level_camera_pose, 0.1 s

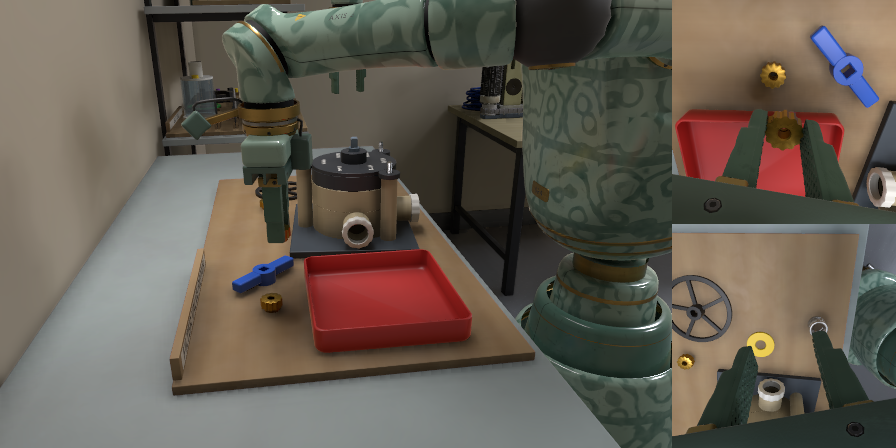R 22 152 1131, 0 100 1, 93 -1 36, 44. L -75 251 619, 1 100 2, 7 -2 100, 27. Base. Camera 372, -1 37 93, 100 2 0
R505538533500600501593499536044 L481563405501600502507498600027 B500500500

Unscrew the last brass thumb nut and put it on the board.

L480569392500600501508499600000
